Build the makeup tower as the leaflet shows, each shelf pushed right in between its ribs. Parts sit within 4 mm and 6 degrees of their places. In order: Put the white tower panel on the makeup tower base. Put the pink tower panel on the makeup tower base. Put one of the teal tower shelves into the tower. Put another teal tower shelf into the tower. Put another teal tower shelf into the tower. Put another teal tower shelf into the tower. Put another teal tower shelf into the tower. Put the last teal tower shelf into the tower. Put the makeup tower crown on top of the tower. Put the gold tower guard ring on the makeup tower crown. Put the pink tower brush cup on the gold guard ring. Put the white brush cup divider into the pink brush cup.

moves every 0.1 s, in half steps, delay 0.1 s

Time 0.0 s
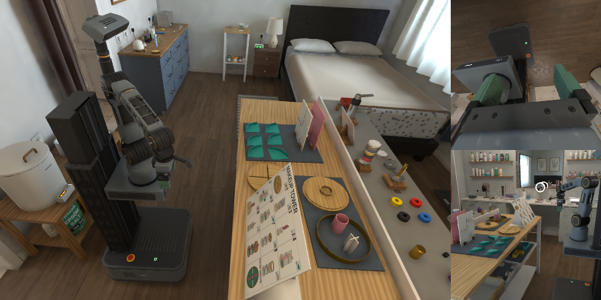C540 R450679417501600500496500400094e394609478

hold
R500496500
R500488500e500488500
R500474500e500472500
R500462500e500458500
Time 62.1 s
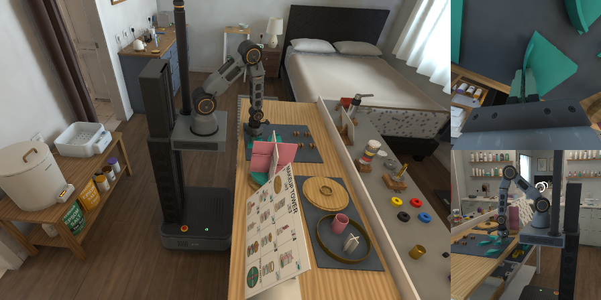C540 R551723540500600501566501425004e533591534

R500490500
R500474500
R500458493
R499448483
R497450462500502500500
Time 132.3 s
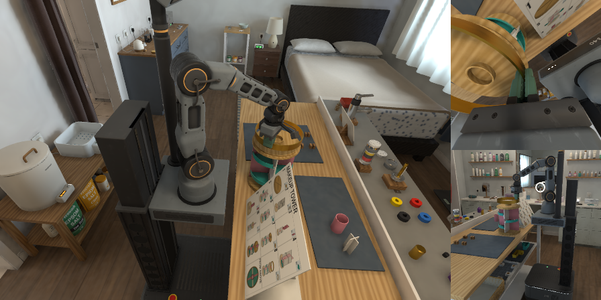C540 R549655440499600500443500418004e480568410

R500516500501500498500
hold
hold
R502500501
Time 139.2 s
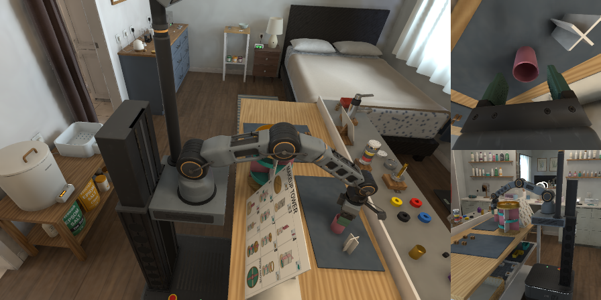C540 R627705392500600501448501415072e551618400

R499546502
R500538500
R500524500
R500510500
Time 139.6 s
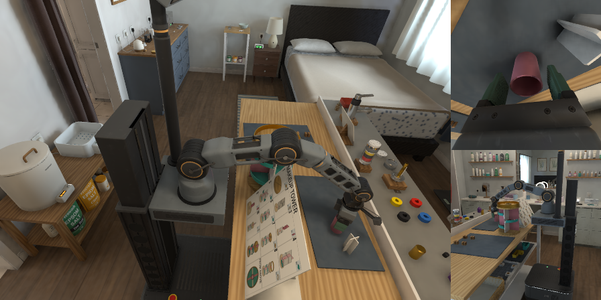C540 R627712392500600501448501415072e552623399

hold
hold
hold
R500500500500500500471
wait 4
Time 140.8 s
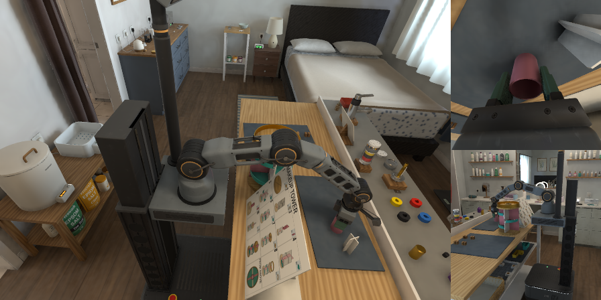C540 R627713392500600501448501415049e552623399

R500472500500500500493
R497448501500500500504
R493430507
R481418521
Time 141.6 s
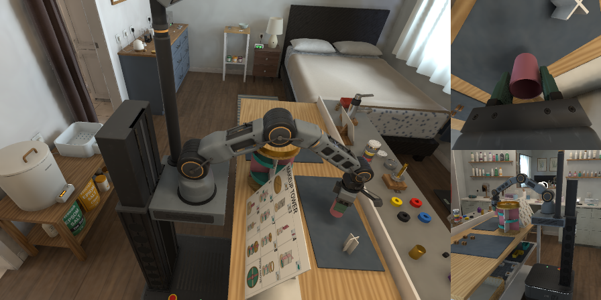C540 R619688400501600501448501415049e541599405

R445414557
R444416559
R444416559501502503500
R443414561
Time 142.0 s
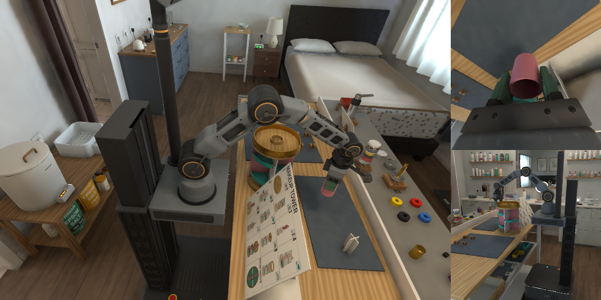C540 R609672410501600501447501415049e531588409

R444414559500502500500
R445414557500502500500
R444414559
R443422565
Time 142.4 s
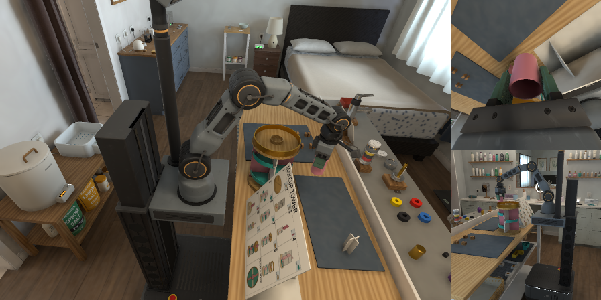C540 R595652424501600501446501416049e513576414

R438434572
R433450580500502500500
R431466586
R429480590502502501500
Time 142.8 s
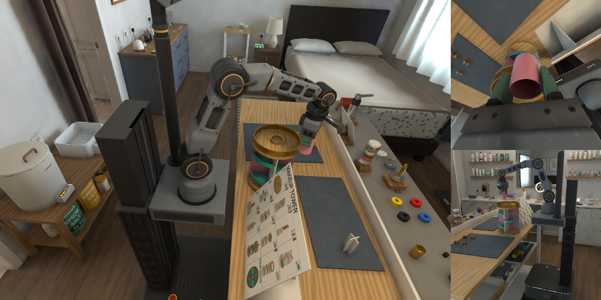C540 R582640439501600500445501417049e501571416

R428488594
R433498587502502501500
R443512575
R460526553
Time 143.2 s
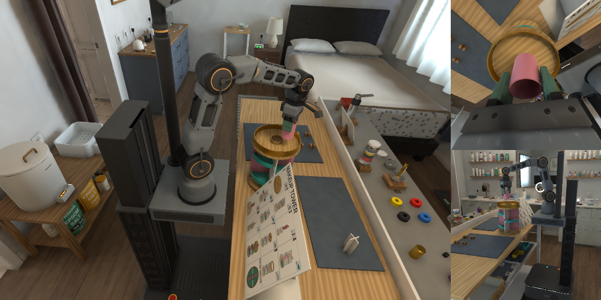C540 R567638457500600501444501417049e494570418

R480536527
R493532510
R499520502
hold
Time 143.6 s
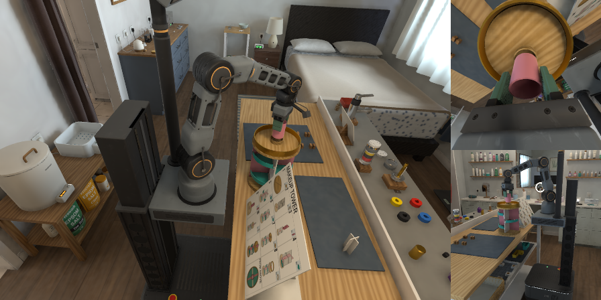C540 R563644462500600501444501417049e494570419

R500502500
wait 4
R500500500
R498504499
R498506499
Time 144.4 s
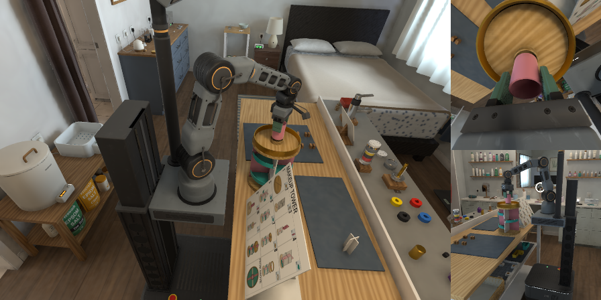C540 R563645462500600501444501417049e494570419

R500506500
R500508500
R500514500
R500518500
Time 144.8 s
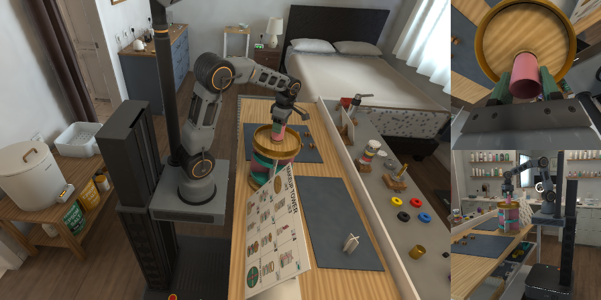C540 R563647462500600501444501417049e495570419

R500518500
R500516500
R500514500
hold
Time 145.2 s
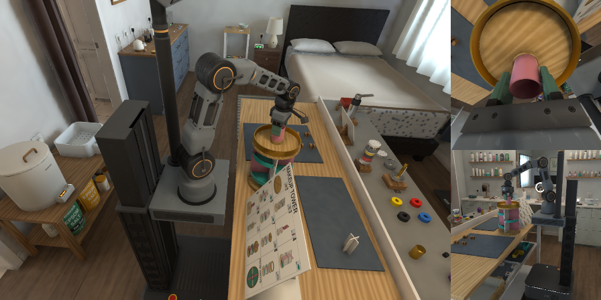C540 R563650462500600501444501417049e496570420

hold
R500502500500500500514
hold
hold
hold
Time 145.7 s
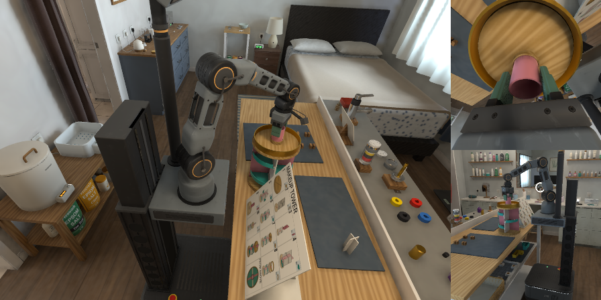C540 R563651462500600501444501417056e496571420

hold
hold
R500496500
R500480500
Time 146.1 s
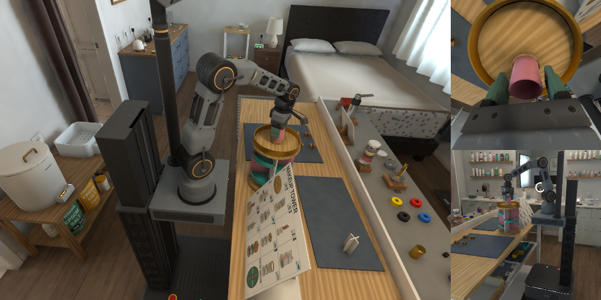C540 R563651462500600501444501417063e496570420

R500460500
R502442497
R506438492
R521458476
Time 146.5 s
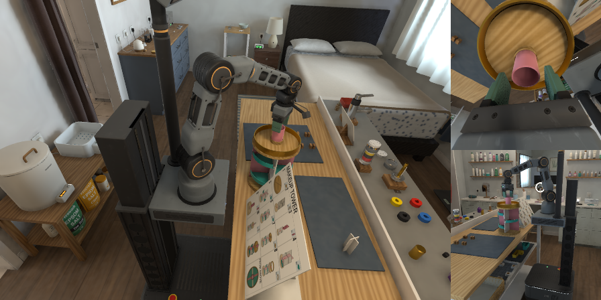C540 R563642462500600501444501417063e494570419

R536486457
R551514433
R558530419
R561542411498498499500
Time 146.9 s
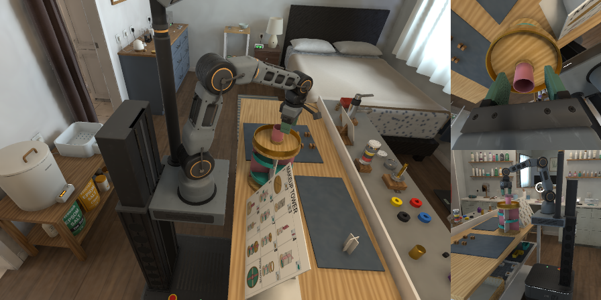C540 R571640451500600501444501417063e496570417

R561548408498496499500
R558550412500496500500
R557550410500496500500
R557552410498496499500
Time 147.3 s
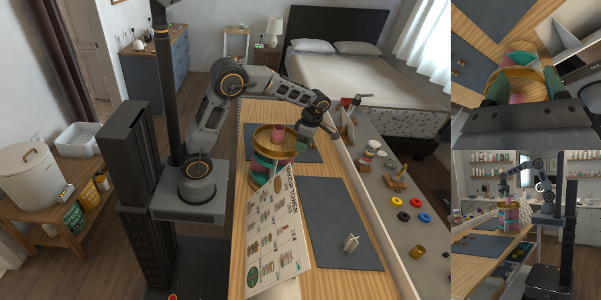C540 R585651431500600501446501416063e507574414

R557554413498496499500
R557554413498496499500
R557554410500496500500
R557552410
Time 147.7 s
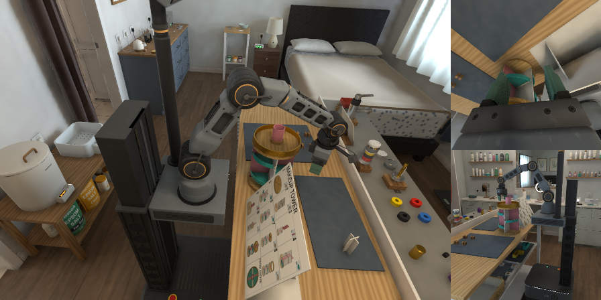C540 R598662413500600501449501414063e520580410

R557552413498496499500
R557554413498496499500
R557554413498496499500
R558554412
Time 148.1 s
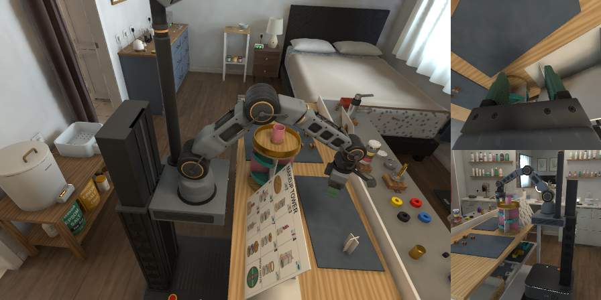C540 R610673395500600501451501413063e532590402

R557554413500496500500
R556556415
R556560415
R551564423499498497500
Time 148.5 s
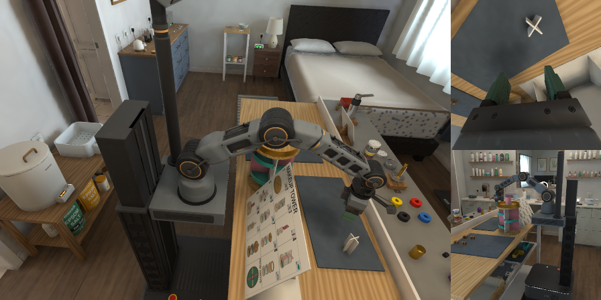C540 R620683379499600501452501412063e541602396

R542566437498496499500
R527560463
R513548484
R506528499
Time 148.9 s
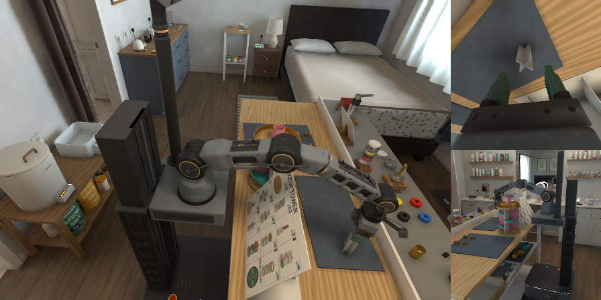C540 R628696368499600501454500411063e550621388

R502512501
hold
R500502500
hold
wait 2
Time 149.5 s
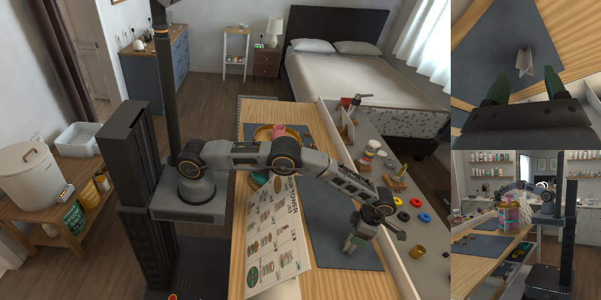C540 R628698368500600500454500411063e550622388

R499510502501500498489
R501522503501502498500
R500530500
R502530501
R500524500
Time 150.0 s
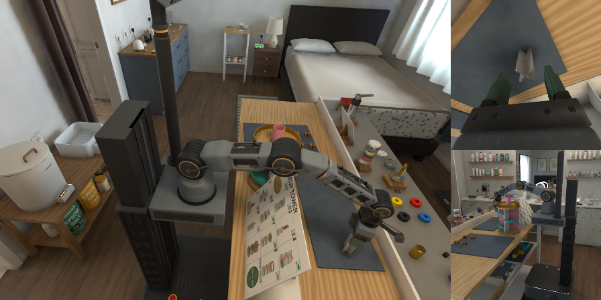C540 R628703368500600501453501412054e551625388

R500518500
R500508500
hold
hold
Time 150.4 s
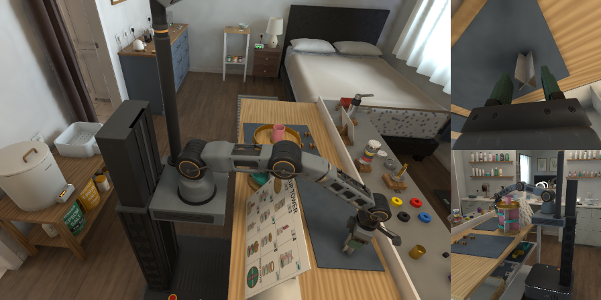C540 R628706368500600501453501412052e551626388

R500500500500500500473
hold
hold
hold
hold
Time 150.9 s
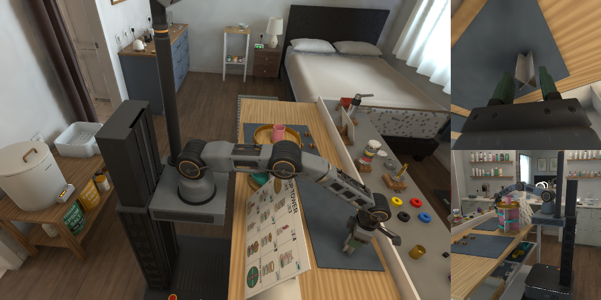C540 R628706368501600501453501412042e551626388

hold
hold
hold
R500490500500500500493
R500472500500500500504
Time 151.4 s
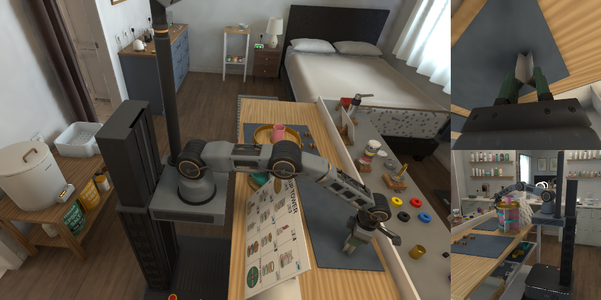C540 R628705368500600501453501412031e551626388

R498452503
R492436509
R482426524500502500500
R467424546500506500500
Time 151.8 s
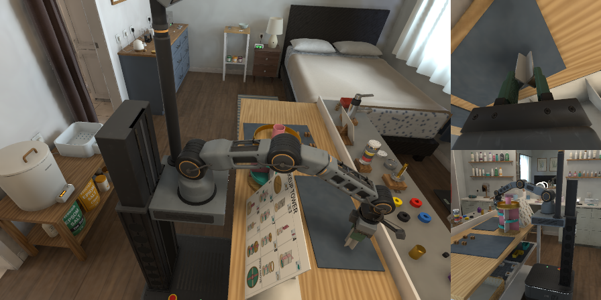C540 R627695369501600501453501412031e549620389

R455424564499508502500
R450426572499508502500
R450430575502508501500
R450432575502510501500
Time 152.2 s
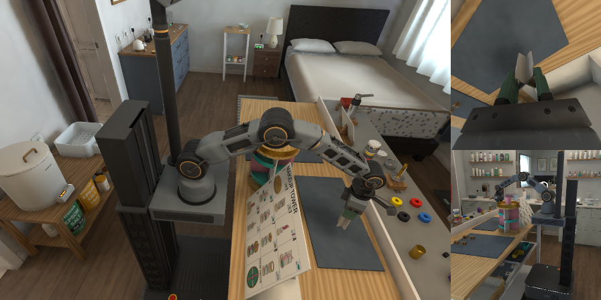C540 R616678384501600500448501415031e538597397

R450432572502510501500
R450430575500508500500
R450432575500508500500
R450432575499510502500
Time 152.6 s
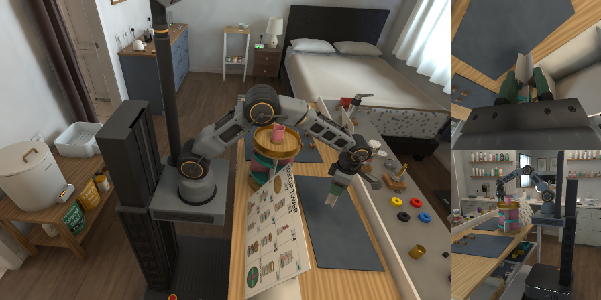C540 R607666398501600500443501418031e529587403

R450432575501510503500
R452432576502508501500
R450432575502508501500
R450432575500508500500
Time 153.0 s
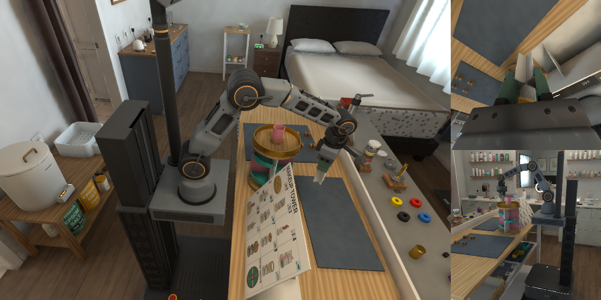C540 R595650415501600501437501422031e514576410

R450432575500510500500
R452432576502510501500
R452432576502508501500
R452432576502508501500
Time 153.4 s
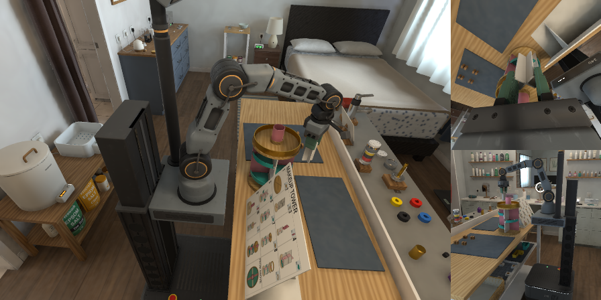C540 R586638428501600501433501426031e505572413

R449436577500508500500
R448438578500510500500
R446442582502510501500
R447448585502510501500
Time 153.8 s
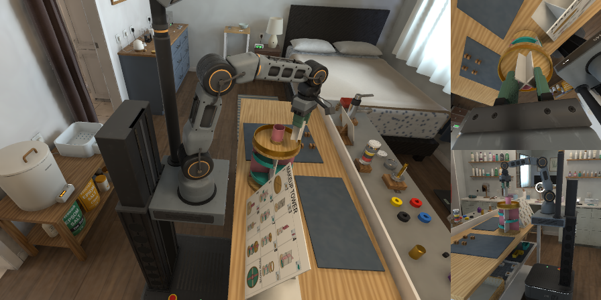C540 R573623446501600501428501431031e494570415

R450464580502508501500
R458482571500506500500
R470504552500504500500
R484522528
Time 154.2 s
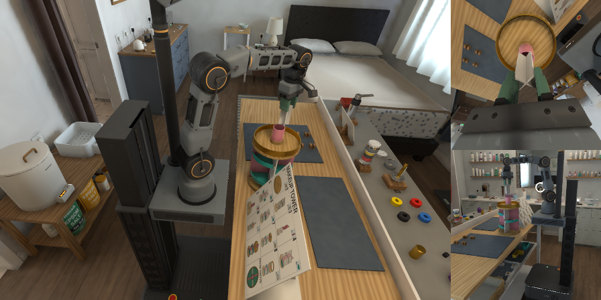C540 R564619460501600500425501434031e491569417

R493528510502502501500
R499518502
hold
hold
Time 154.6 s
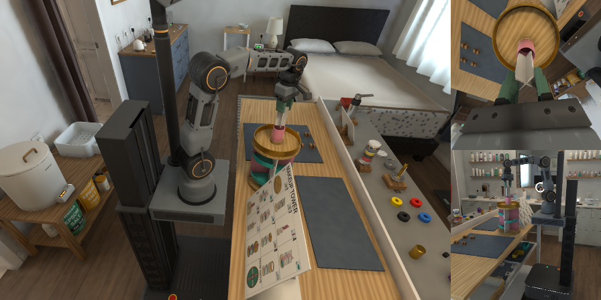C540 R563623462500600501424501435031e491569417

R500500500
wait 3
R500502500500498500500
R499504502500496500500
R499506502500498500500
R498508499500502500500
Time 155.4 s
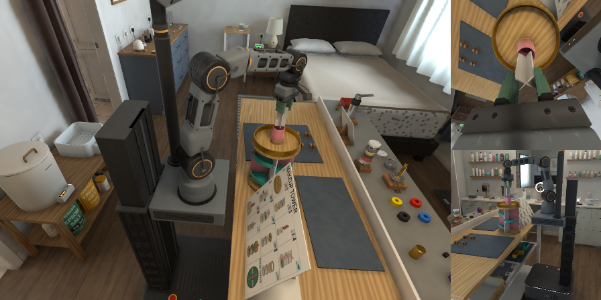C540 R563623462500600501425501434031e491569417

R499510497
R500514500
R500528500
R500544500
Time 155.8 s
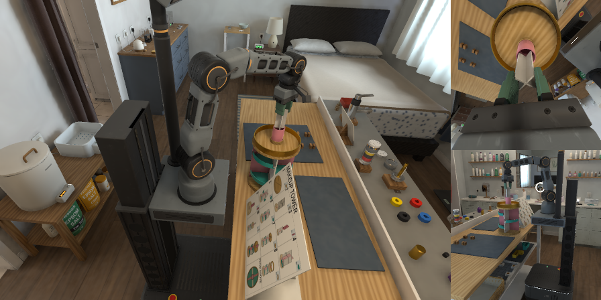C540 R563626462500600501424501435031e491569417

R500550500
R500550500
R500550500
R500548500
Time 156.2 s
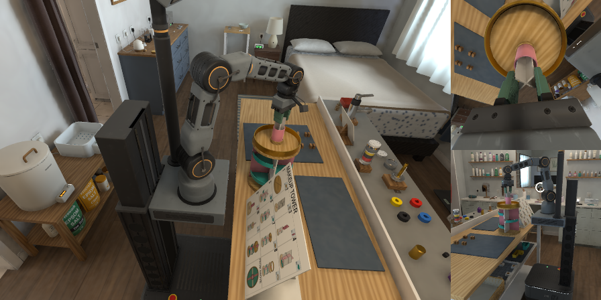C540 R563638462500600501424501435031e493570418

R500534500
R500518500
R498506499
hold
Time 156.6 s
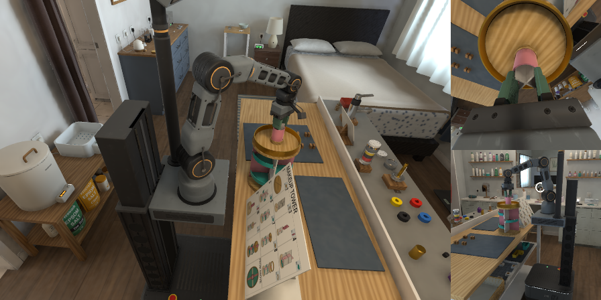C540 R563643462500600501424501435031e493570418

hold
R500500500500500500514
hold
hold
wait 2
